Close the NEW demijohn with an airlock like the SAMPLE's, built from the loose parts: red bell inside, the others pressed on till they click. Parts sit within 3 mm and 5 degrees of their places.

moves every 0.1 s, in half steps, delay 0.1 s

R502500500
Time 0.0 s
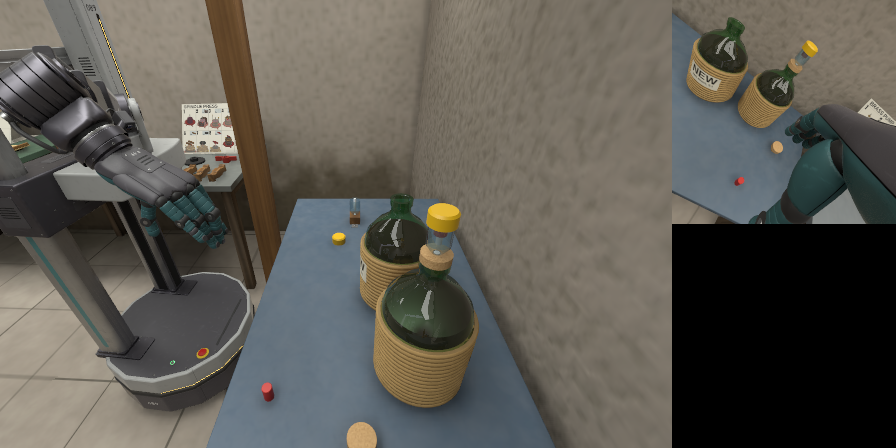C533 R441562343500600500599500487093t515490622i521603619m504605623r487605619l472601598e400518363

B500499504
B501497514
B502495526
B503492539
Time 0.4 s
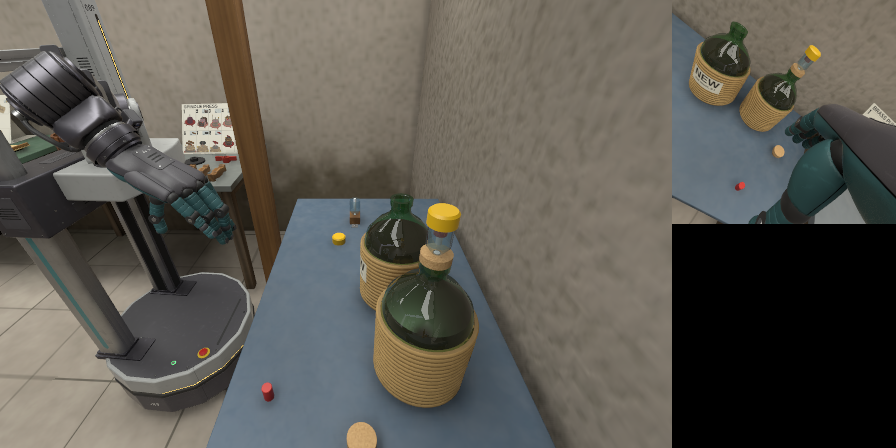C533 R445562346500600500599500490093t515490622i521603619m504605623r487605619l472601598e402518364

B503490551
B504488560
B505487567
B505486573
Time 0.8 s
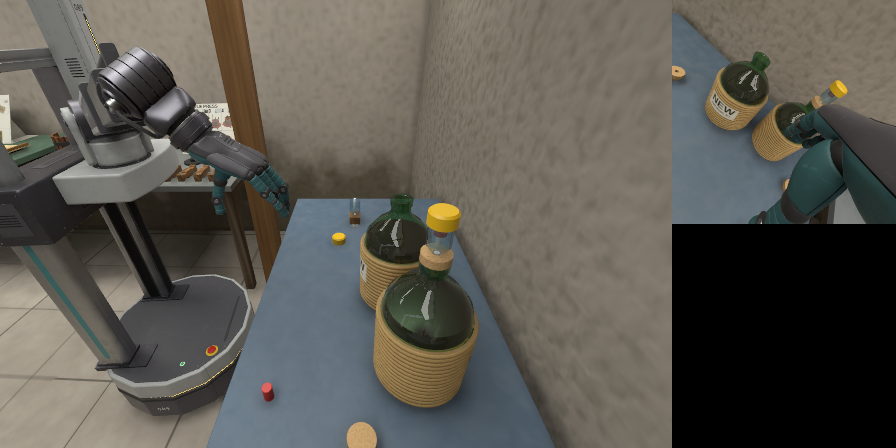C533 R466562364500600500600500506093t515490622i521603619m504605623r487605619l472601598e419518374

B505485575
B505485574
B505486570
B505487566
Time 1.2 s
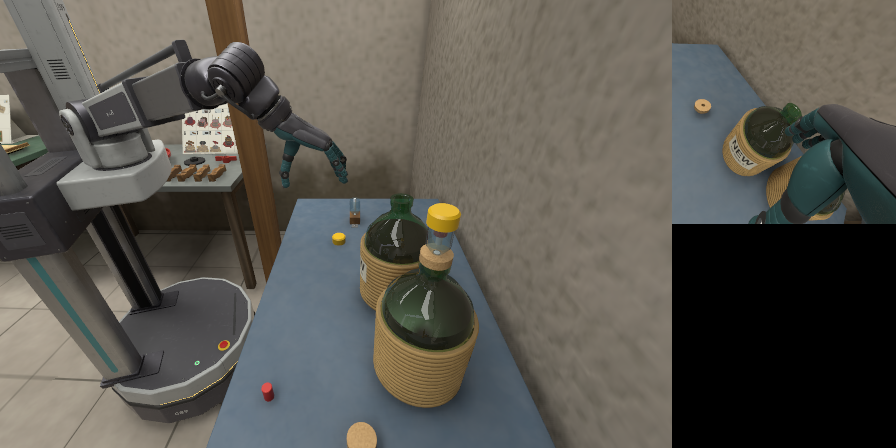C533 R489562393500600500596500528093t515490622i521603619m504605623r487605619l472601598e442518393

B504489558
B503491547
B502493535
B501496521
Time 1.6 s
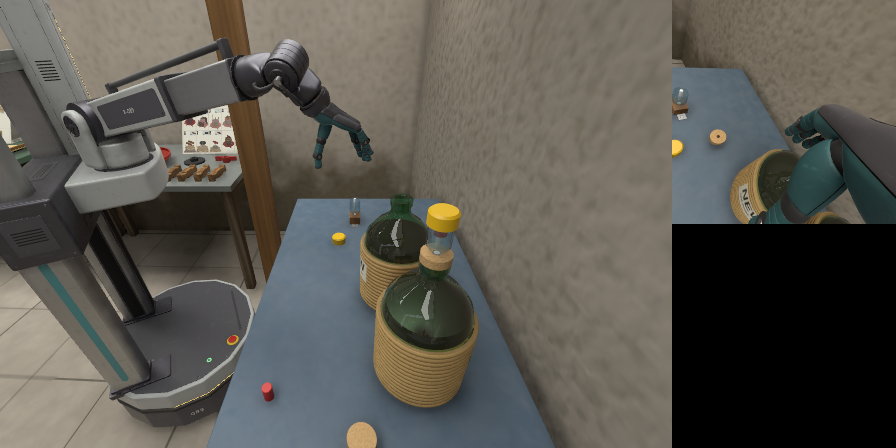C533 R502562418500600500590500543093t515490622i521603619m504605623r487605619l472601598e456518411

B500498509
hold
hold
hold
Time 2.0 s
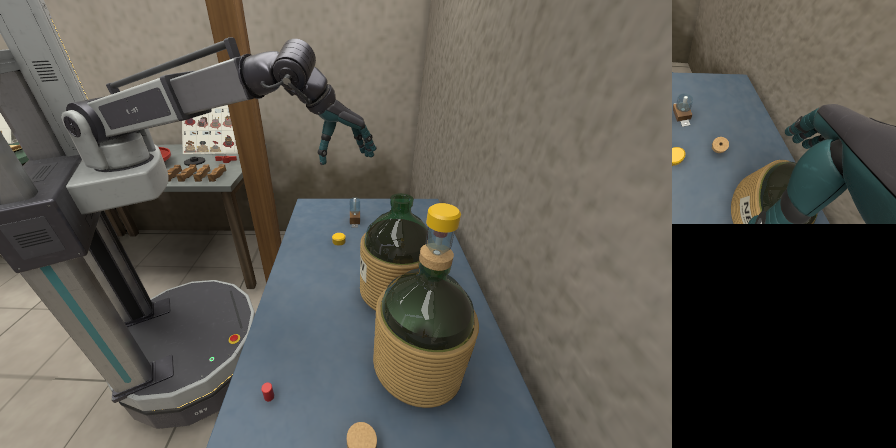C533 R504562422500600500589500546093t515490622i521603619m504605623r487605619l472601598e459518416

hold
Rr500498501
Ri501500500m501500500r500479503l500492504
Ri502500500m502500500r500454495l502470507
Ri502500500r503436471l507443493
Rr504451462l509443472
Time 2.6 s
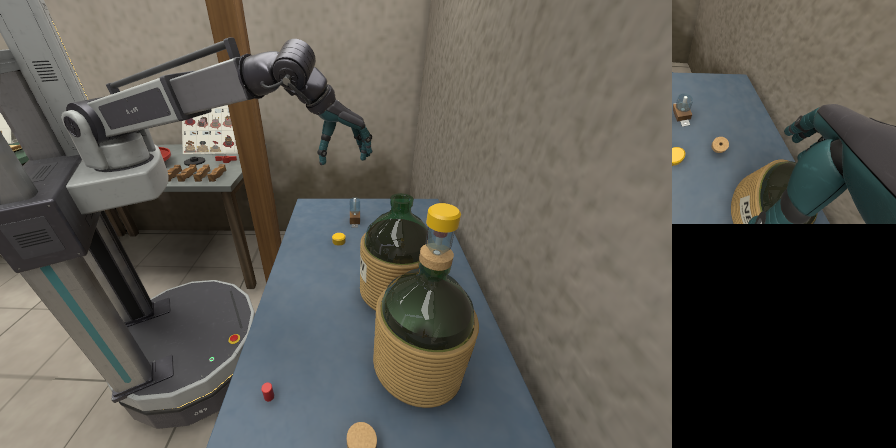C533 R504562422500600500589500545093t515490622i523603619m505605623r487571620l472581605e459518415

Rr503476469l509464469
Rr501492481l505487477
Rl502498492
R504506504t500502500i500498501m500498500r500498494l501499496
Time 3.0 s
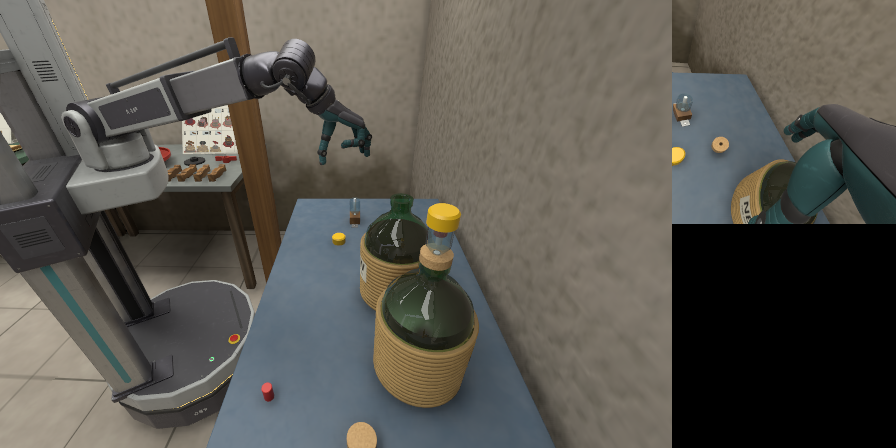C533 R504562422500600500589500545093t515490622i523603619m506605623r491533582l481533574e459518415

R511526513500502500500t500505501l501500498
R519550525500506500500t500514502i500494502m500493501r501499496l501499497
R526572535500510500500t500502500i500499501m500497500r500500499l501500500
R532588542500514500500t500501499i500497501m500496500
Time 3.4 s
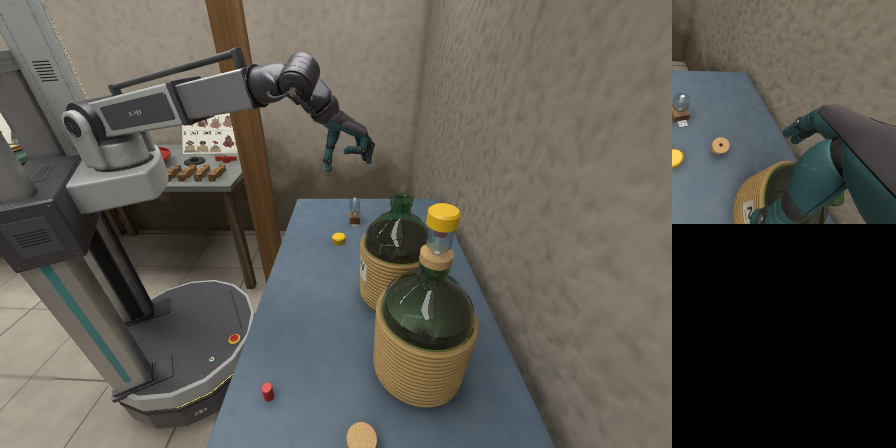C533 R506570425500600500590500543086t515499623i523599620m506601623r491531578l482532570e460522418

R534592544500516500500t500499498i500496501m500497499
R536594544498518500500t500503499m500496499
R536594544498520500500t500504500i500496501m500495500
R536594546500522498500t500505500i500496501m500494500
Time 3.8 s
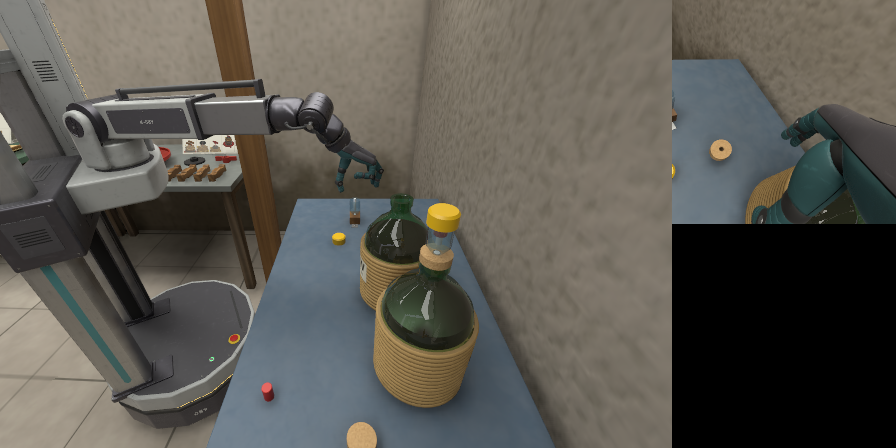C533 R514590434499600500595501531082t515499622i523595621m506596622r491532578l482532571e465539428

R534592546500520498500t500505500i500493501m501494500
R534594544498520500500i500496501m501495500
R536594544498520500500t500504500i500496500
R534594544500518498500t500504500i500496500m500498500l501500500
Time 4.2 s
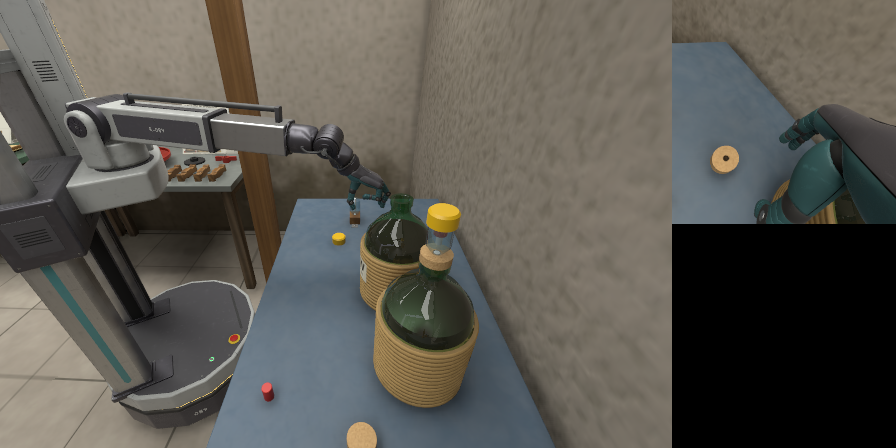C533 R521610443499600500599501516070t515504622i523589623m507590623r491532578l482532571e470556439

R532594542500516498500t500513500i500492501m499493500r500499496l501500497
R530590537500514500500t500501500i500501500m500499500r500500499l500501500
R523572529500510500500m500501500l500500501
R515552517500506498500r500500501
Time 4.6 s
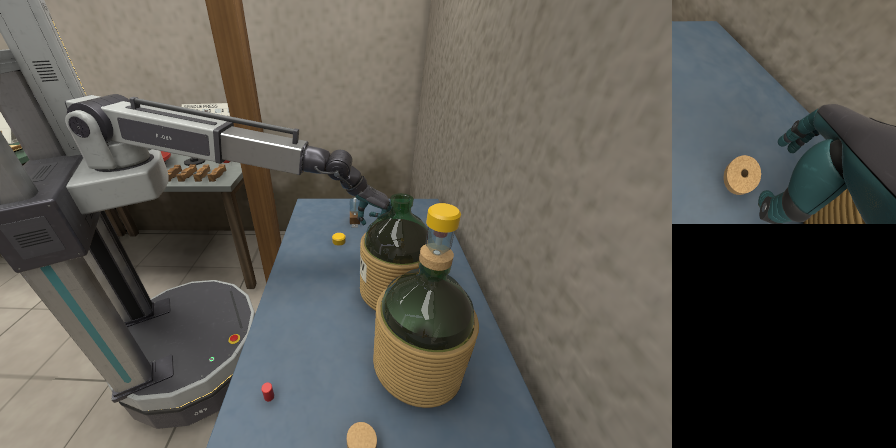C533 R528630452499600500600501505060t515511622i523586623m506586623r491531577l482532569e476574449

R508528510
hold
hold
hold
hold
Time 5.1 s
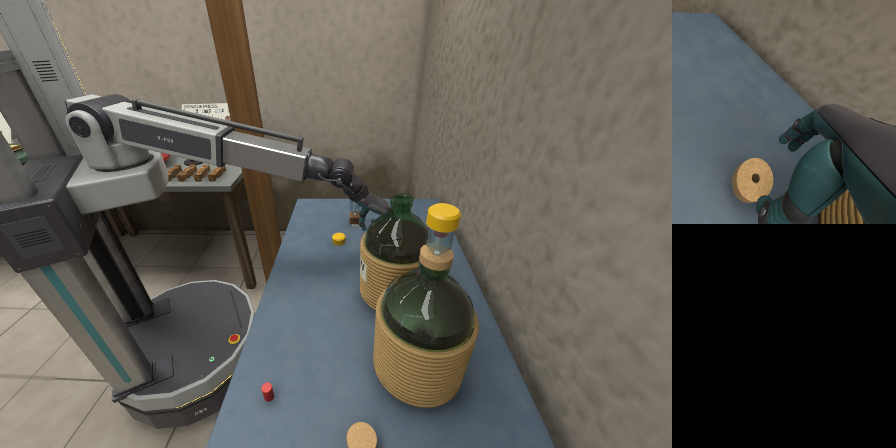C533 R530635453500600500600500503066t515508622i523588623m506588623r491531578l481532571e478580452

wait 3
R498516506t500501500i500497500m500498500
R494532510t500503500i500496500
R494538508t500512500i500492501m500494500r500499497l501500498
R496538506t500501500i500497500m500498500r500500499l501501500
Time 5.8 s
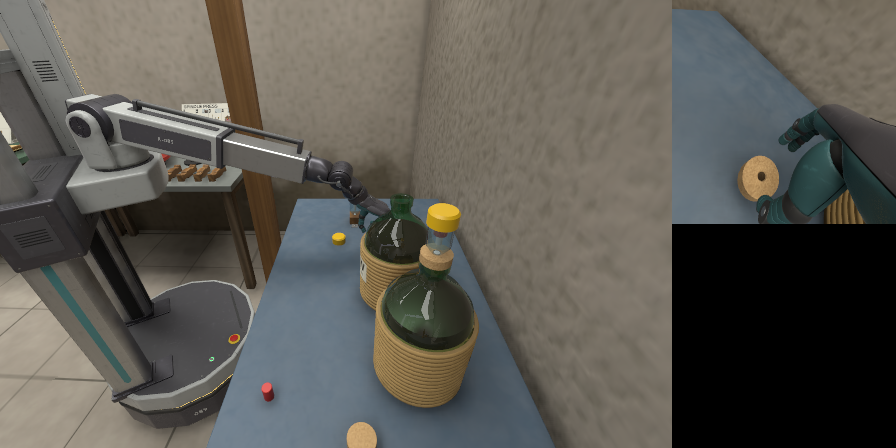C533 R529638454500600500600500503063t515509622i523586623m506587623r491531578l481532571e477583452

R498534504t500499500i500498500m500499500
R500528502t500504500i500496500m500497500r500500498l501500499
R500518500t500498500i500501500m500499500r500500501l500500501
Rt500501500i500501500m500498500
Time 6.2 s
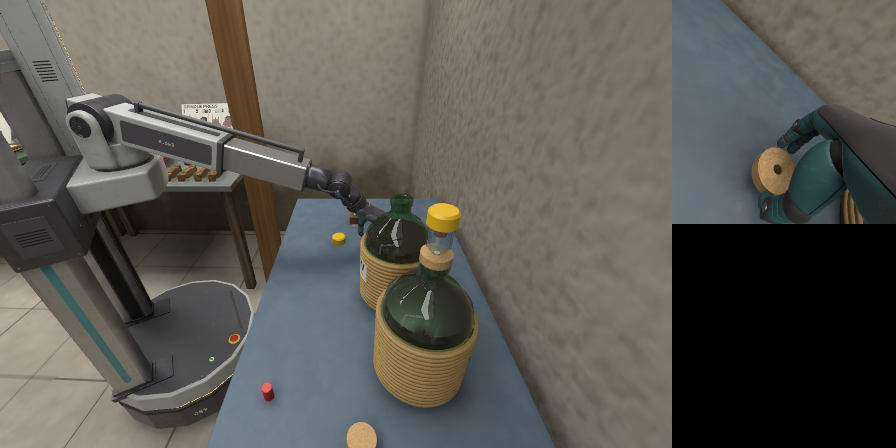C533 R528646455500600500600500503055t515513622i523581623m506583623r491531577l482532569e477589453

Rt500498500i500503500m500501500r500500501
Ri501500500m500498500
Rt500503500i500496500m500495500
Rt500507500i500492500
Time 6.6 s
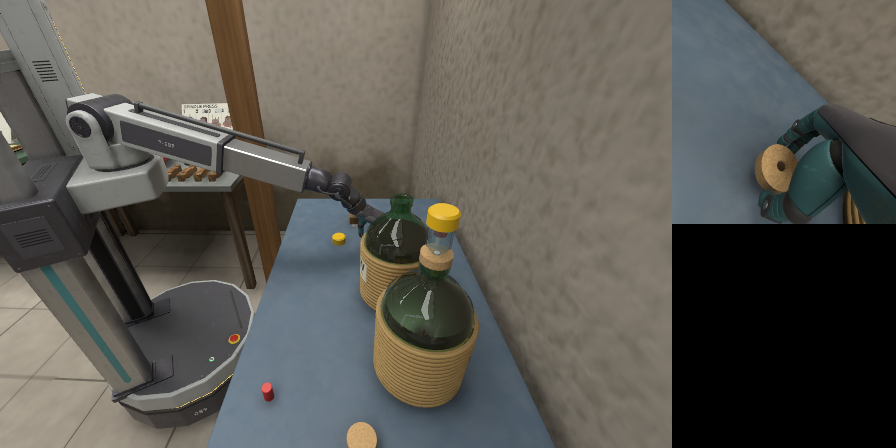C533 R528647455500600500600500503054t515513622i524582623m506581623r491531578l481532570e477590453

Rt500504500i500491500m500495500
Rt500498500i500501500m500495500
Rt500508498i500496499m500496499r500500498l501500499
Rt502520496i499492499m500493498r500499496l502499497
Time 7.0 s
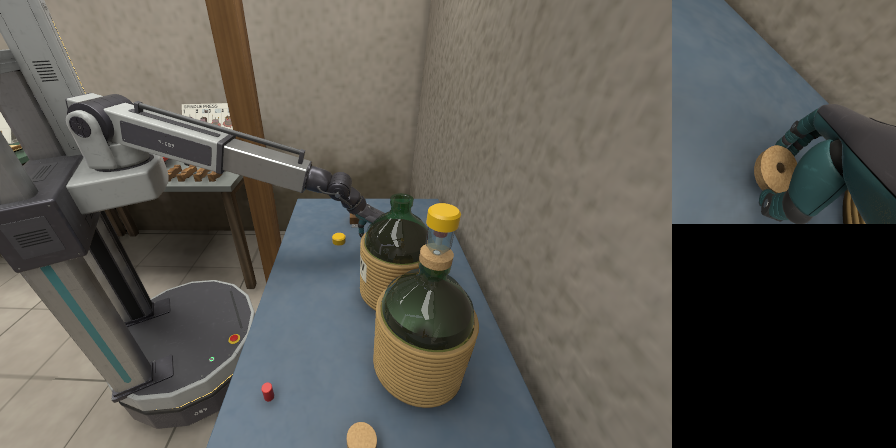C533 R528646455500600500600500503048t515513622i524577623m506576623r491531578l481532570e477590453

Rt502529492i499486498m500489496r500499496l502499496
Rt502526493m499488496r500499496l502499496
Rt502527493i498484498m499485496r500499496l502499496
Rr500499496l501499496
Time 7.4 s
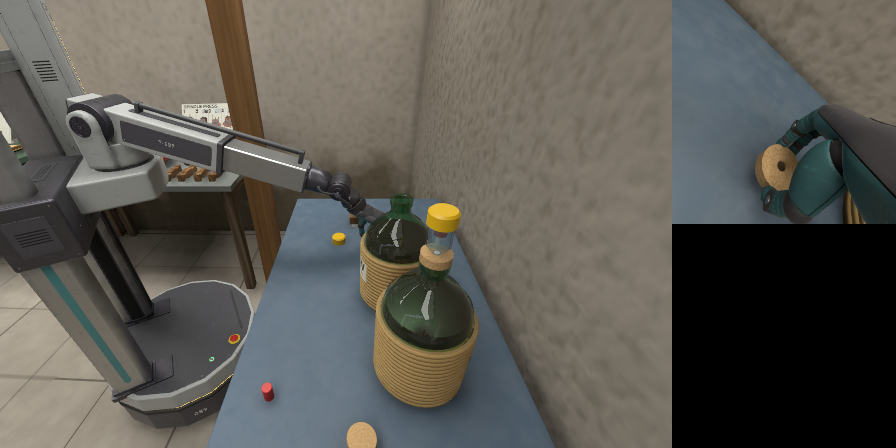C533 R528647455500600500600500503044t515517622i524576623m506577622r492530574l483531566e477590453

Rr500499496l501499496
Rr500499496l501500497
R500496500r500499496l501500497
R500472498500502500500r500499496
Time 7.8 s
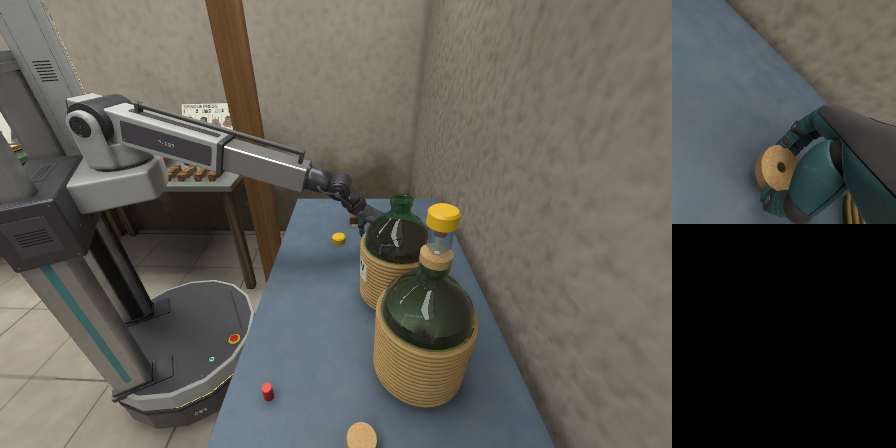C533 R528646455500600500600500503044t515517622i524576623m506576623r492529570l484530561e477590453

R500446494
R501424484498502502500r500500496l500501499
R503406472498504502500
R502400466500506500500
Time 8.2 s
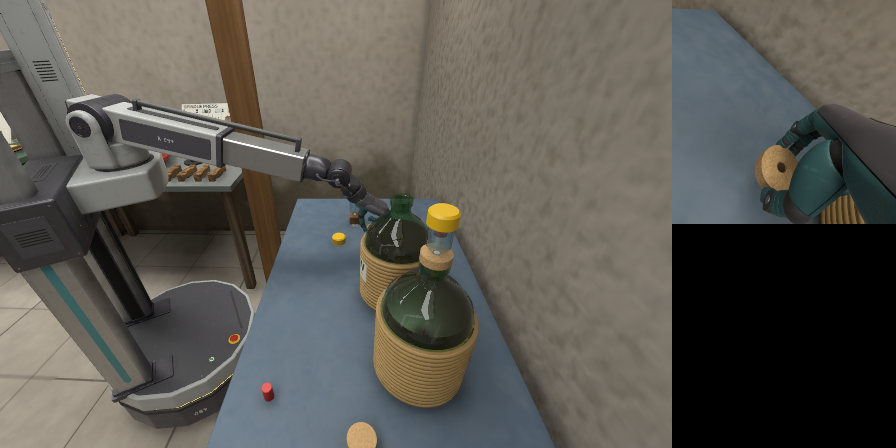C533 R528633452500600500600500501044t515517622i524576623m506576623r492528567l483530558e477581452

R502400466r500500497l500501499
R501398470500504500500
R503398472500506500500
R505400468500508500500
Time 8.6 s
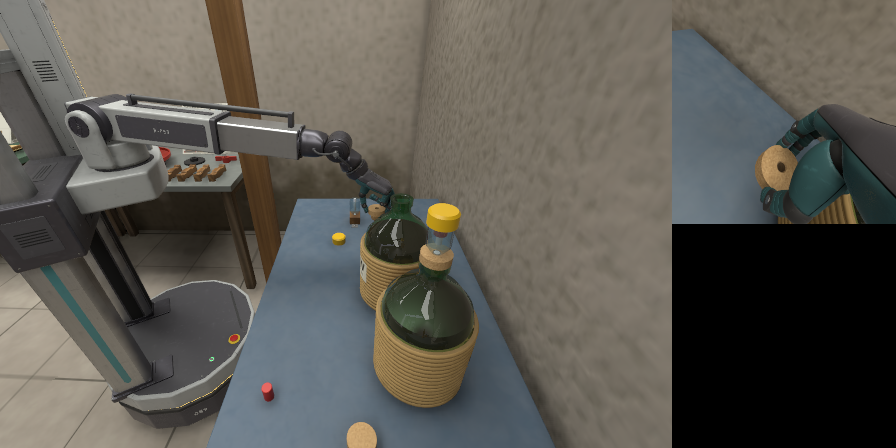C533 R528611445500600500600500497044t515517622i524576623m506576623r492529564l483531556e476562447

R510402460500508500500
R512406451500506500500
R513410443500506500500
R513416439500506500500
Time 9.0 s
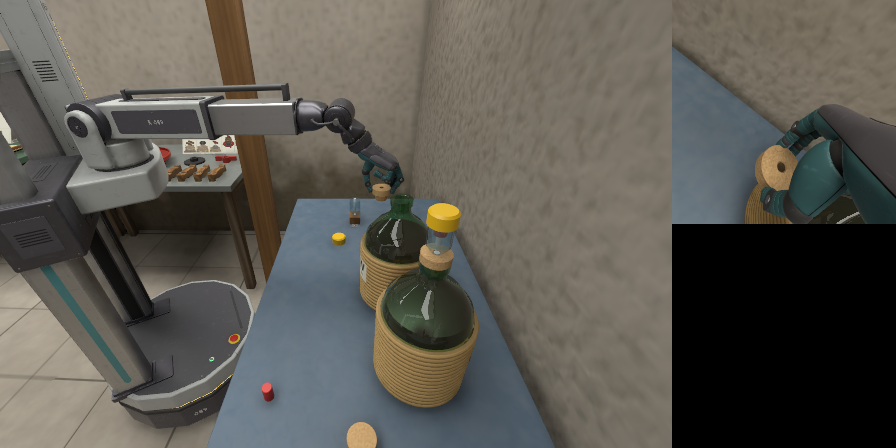C533 R530590435500600500600500492044t515517622i524576623m506576623r492529564l483531556e477543440

R513420433500506500500
R513422431500506502500
R513426427498506502500
R513428425498506500500
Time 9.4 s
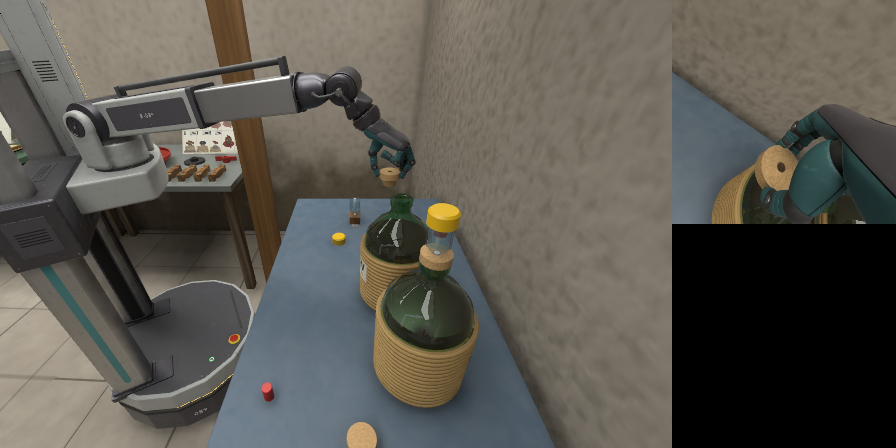C533 R532572420500600501599500488044t515517622i524576623m506576623r492529564l483531556e481528428

R516432423500506500500
R516438421500504500500
R513446425500504500500
R511464442
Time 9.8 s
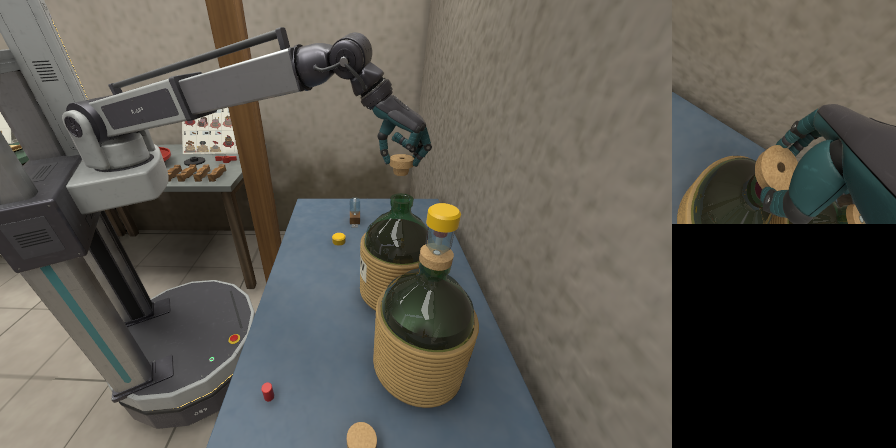C533 R535558403500600501599501484044t515517622i524576623m506576623r492529564l483531556e485514414

R508482460498502500500
R505494482
hold
hold
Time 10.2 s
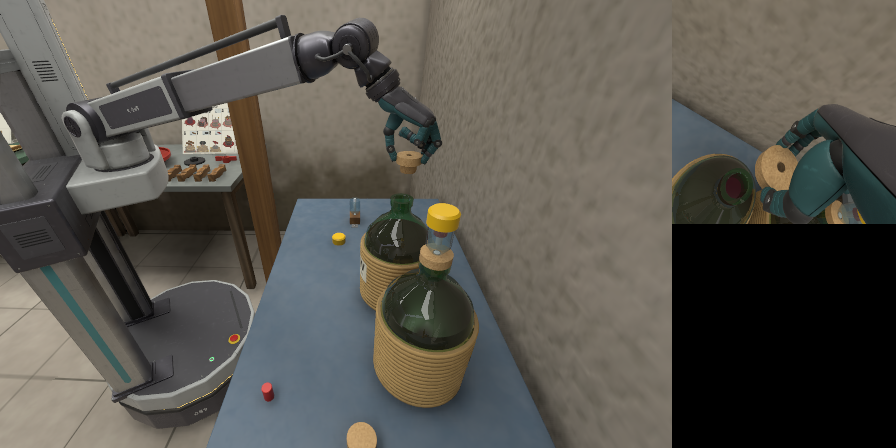C533 R537554395500600500598500483044t515517622i523576623m506576622r492529564l483531556e487510406

hold
hold
hold
R502500504
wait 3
R498524506t502533490i498482497m500484496
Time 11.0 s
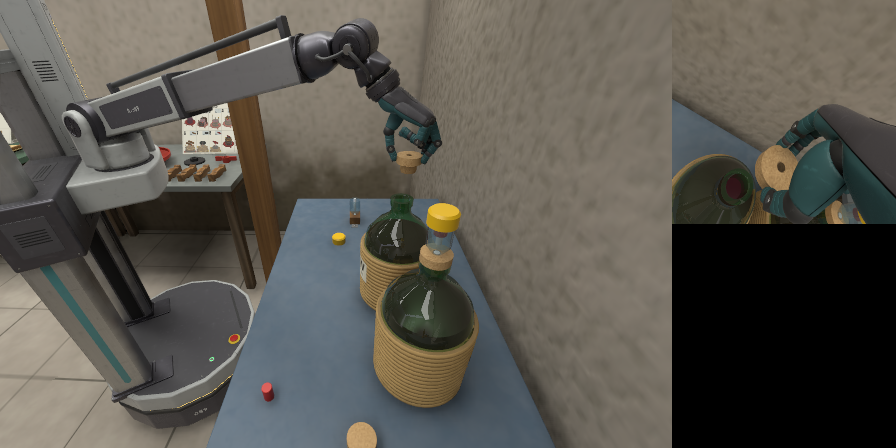C533 R537554395500600500598500483044t515517622i523576623m506576622r492529564l483531556e487510406

R496548510502500500500t502534488m500483495
R495562514
R495562514t503536487i498481496m500482494
R498550510t504537487i498479496m500481494
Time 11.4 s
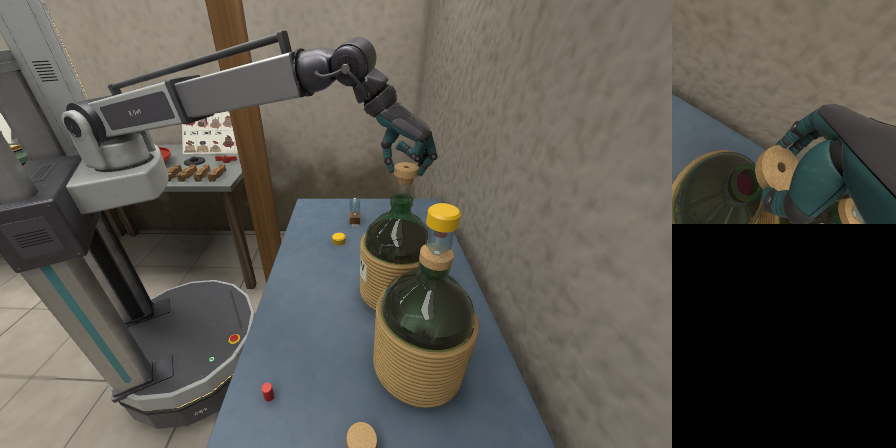C533 R536563397500600501598501483043t514517622i523575623m506576623r492529564l483531556e486518407

R500536506502500500500t504538486m500480494
R500528504
R500524502
R500526502
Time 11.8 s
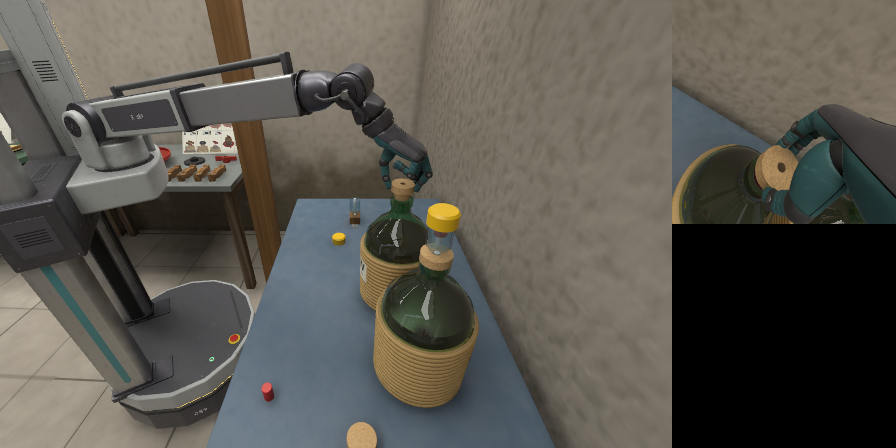C533 R535572398500600502598501483043t514517622i524575623m506576623r492529564l483531556e485526408

R502528502
R502530502
R500528502
R500528502
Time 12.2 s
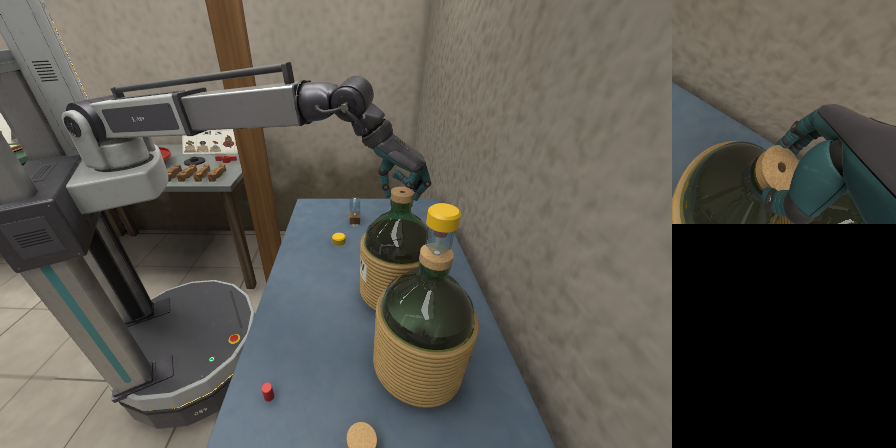C533 R535577398500600502598500482043t514517622i524575623m506576623r492529564l483531556e485530408

hold
hold
R502508502
R502494502
